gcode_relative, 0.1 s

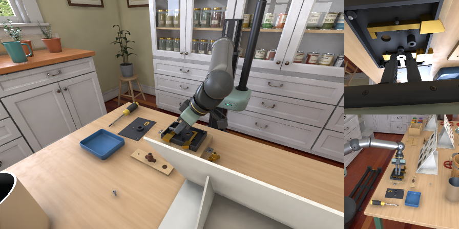R 720 64 53, 0 -53 -85, 100 1 0, 14. Base. Camera 1128 287 397, -73 -45 -52, -52 85 -1

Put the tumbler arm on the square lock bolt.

G91 G1 X0.0 Y0.1 Z-2.9 A0.0 B0.0 C0.0 S0.0
